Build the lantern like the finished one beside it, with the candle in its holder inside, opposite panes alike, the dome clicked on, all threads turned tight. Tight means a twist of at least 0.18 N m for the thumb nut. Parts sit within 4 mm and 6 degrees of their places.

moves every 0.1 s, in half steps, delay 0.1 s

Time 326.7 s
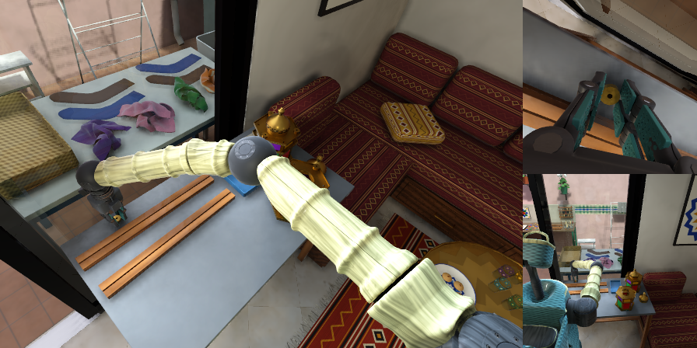C550 R402725375500600500552500586022e512620361

hold
R499480498
R502464499
R507464500500498500500
R516474499500494500500
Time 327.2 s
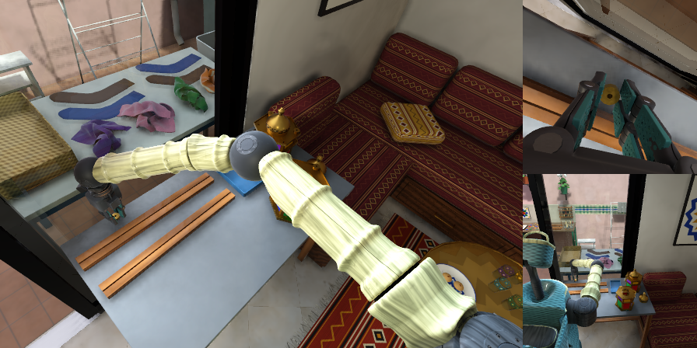C550 R403720375500600500551500586022e513615362

R527480504500490500500e531484525
R539482505500486500500
R553482503498480501500
R565478504498476501500
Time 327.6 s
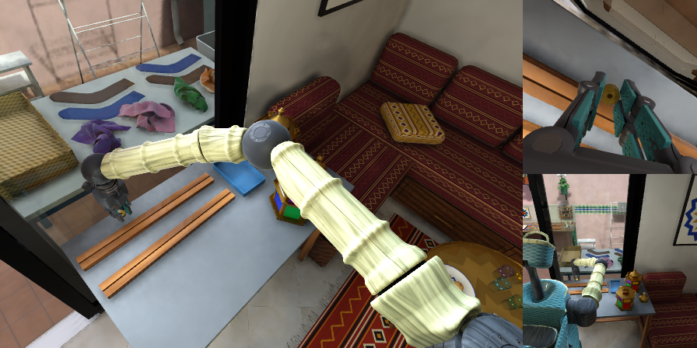C550 R411716376500600501541500591022e522610369

R579474507499472498500e573468545
R589472507499468498500
R595468509499464498500
R599468508499464498500e594466540
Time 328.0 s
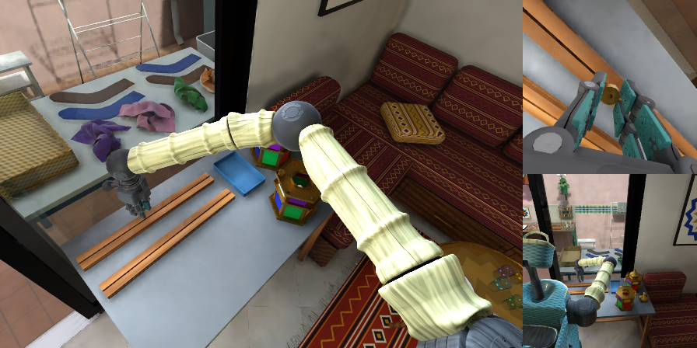C550 R428711377499600501522499598022e535604377

R599468508499464498500e597472536
R599470508499464498500e595470530
R599468508499464498500e594474526
R599468508499464498500e597476522
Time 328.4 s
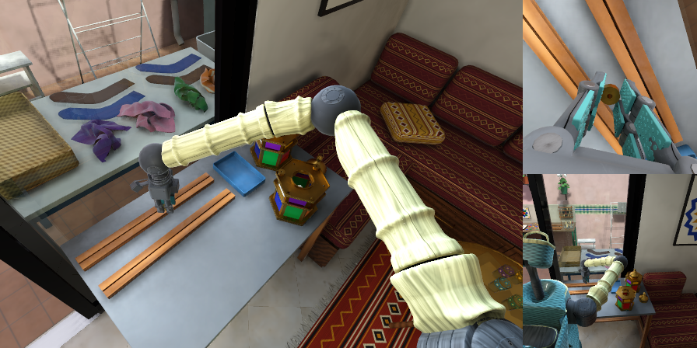C550 R452703379499600501491499600022e562595386

R599468508499464498500e598472516
R599470508499464498500e597476512
R598468509499462498500e599482508
R598468509499462498500e602482504
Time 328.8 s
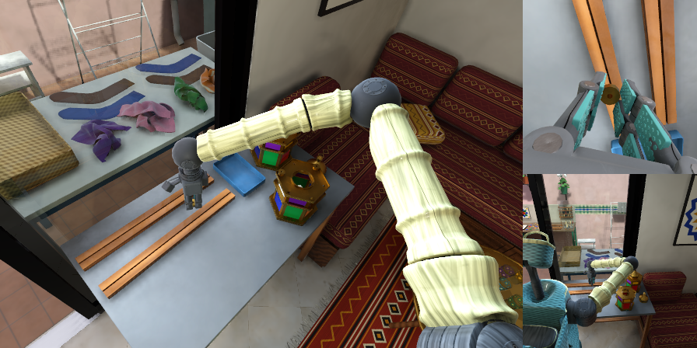C550 R474696381499600501463499593022e585589389

R599470508499464498500e598484499
R599468508499464498500e605484495
R599468508499464498500e604492490
R598468509501464497500e606494486
